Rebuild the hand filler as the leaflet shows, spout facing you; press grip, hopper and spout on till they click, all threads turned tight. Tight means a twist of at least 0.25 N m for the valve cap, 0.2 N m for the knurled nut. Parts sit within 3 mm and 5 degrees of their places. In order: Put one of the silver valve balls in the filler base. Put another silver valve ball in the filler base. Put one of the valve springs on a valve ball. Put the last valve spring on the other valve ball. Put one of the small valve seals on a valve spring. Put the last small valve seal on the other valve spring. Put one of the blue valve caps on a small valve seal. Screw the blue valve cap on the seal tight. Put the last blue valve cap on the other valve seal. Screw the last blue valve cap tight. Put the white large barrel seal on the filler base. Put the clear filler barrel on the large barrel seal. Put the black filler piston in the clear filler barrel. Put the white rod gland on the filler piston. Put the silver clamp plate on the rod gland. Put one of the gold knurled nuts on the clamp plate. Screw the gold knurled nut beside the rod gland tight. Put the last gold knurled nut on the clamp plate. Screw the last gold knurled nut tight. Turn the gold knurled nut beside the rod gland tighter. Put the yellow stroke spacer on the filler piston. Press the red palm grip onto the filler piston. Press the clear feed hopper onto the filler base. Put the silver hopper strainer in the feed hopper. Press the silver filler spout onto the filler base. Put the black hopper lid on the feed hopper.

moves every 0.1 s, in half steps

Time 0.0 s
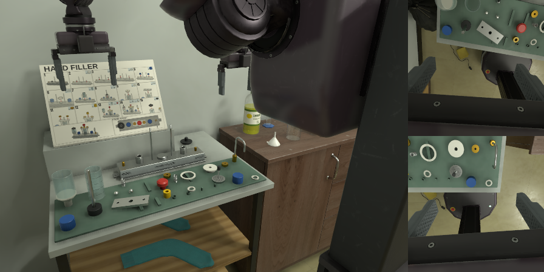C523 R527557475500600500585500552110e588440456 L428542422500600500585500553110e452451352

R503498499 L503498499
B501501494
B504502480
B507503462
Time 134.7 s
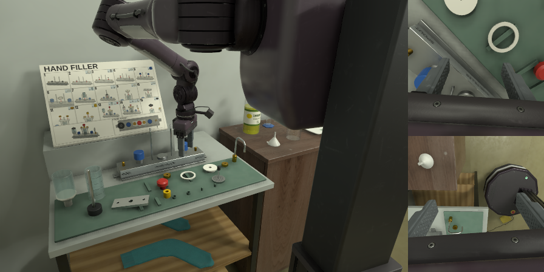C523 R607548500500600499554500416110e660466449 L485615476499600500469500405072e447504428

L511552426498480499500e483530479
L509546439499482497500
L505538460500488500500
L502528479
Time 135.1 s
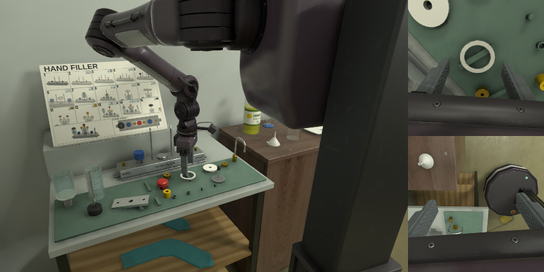C523 R607548500500600499554500416110e660465449 L486625465500600500480500402072e444510424

L500516493500498500500
L499504497
hold
hold
L499510497
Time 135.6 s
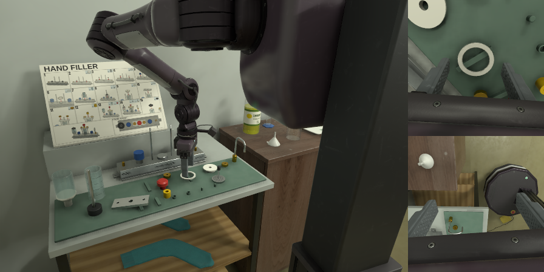C523 R607548500500600499554500416110e660465449 L486626465500600500480500402072e444511424

L499520497
L499524497
L500520500
hold
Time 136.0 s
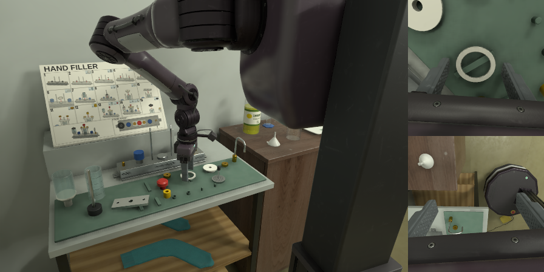C523 R607548500500600499554500416110e660465449 L486631465500600500480500402072e445514424

L499502497
L499498497500500500479
hold
L498498499
hold
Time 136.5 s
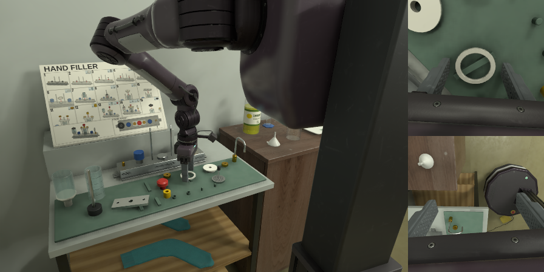C523 R607548500500600499554500416110e660465449 L486631464500600500480500402064e445514425

hold
hold
hold
hold
L498480499500500500495
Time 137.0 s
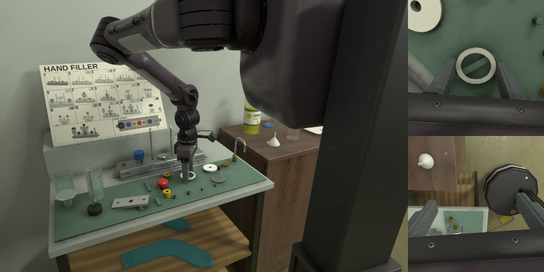C523 R607548500500600499554500416110e660465449 L486631464500600499480499402055e445514425

L494458501
L485436512
L476422522
L466416530e490452493
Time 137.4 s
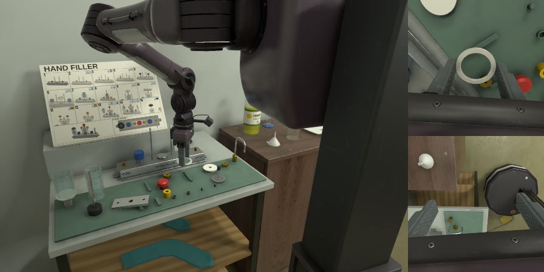C523 R607548500500600499554500416110e660465449 L482616468500600500480500402055e442507422

L460416536500500500500e492450494
L457418539
L459420537
L457418539
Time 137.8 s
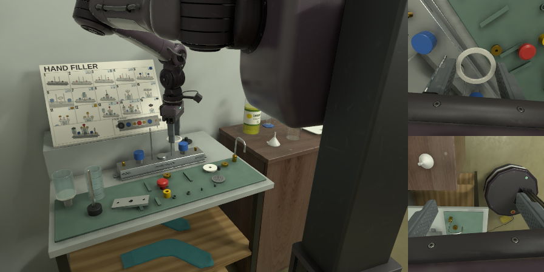C523 R607548500500600499554500416110e660465449 L473598477500600500480500402055e440497419

L457422539
L449446545
L445476550
L460530538e522510529
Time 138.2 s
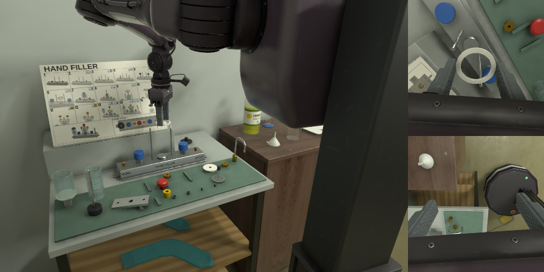C523 R607548500500600499554500416110e660465449 L462589488500600500481500402055e441492421

L478576519
L488596507
L494598501
L498590499
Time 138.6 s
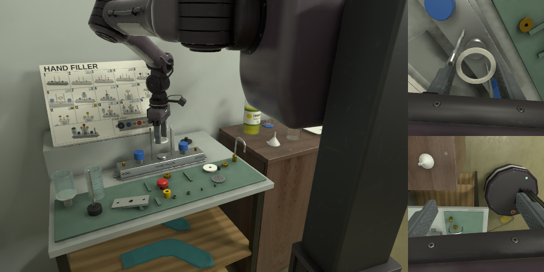C523 R607548500500600499554500416110e660465449 L460610490500600499480499402055e445501426

L499576497
L502554497
L501534496
L499516497
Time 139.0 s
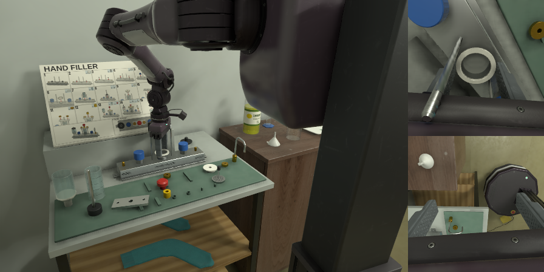C523 R607548500500600499554500416110e660465449 L460621490500600500480500402055e448509429

hold
hold
hold
L501504496
L502512497
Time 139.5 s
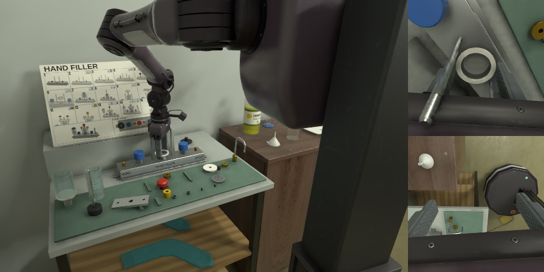C523 R607548500500600499554500416110e660465449 L460622490500600500480500402055e448510429

L502514497
L499512497
L499512497
L501512498
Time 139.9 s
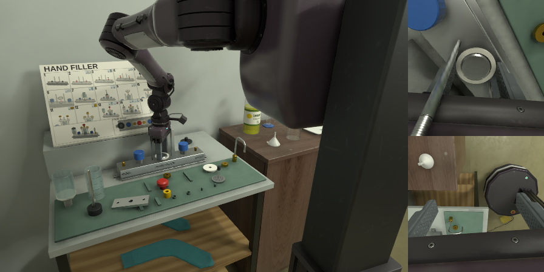C523 R607548500500600499554500416110e660465449 L460625490500600500480500402055e449512429

L501506498
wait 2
L499500497500500500510
L499500497500500500507
hold
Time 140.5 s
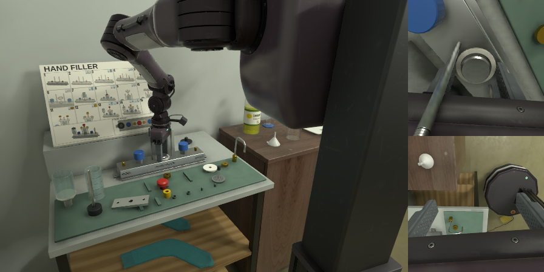C523 R607548500500600499554500416110e660465449 L460626490500600500480500402059e450512430

hold
hold
hold
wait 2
L499476497500500500504
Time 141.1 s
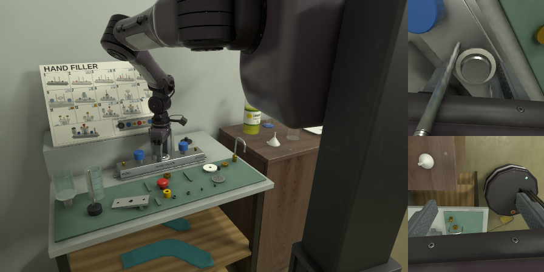C523 R607548500500600499554500416110e660465449 L460626490500600500480500402062e450513430

L499450497
L498422496e484454492
L493404488e477444480
L482400476500498500500e466444468
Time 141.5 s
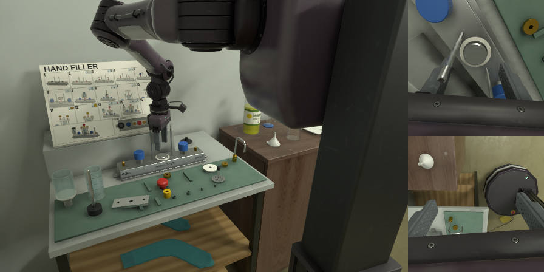C523 R607548500500600499554500416110e660465449 L460610489500600500480500402066e445503426

L469406463e462444453
L462410453500498500500
L454420446498496499500
L445450435498494499500
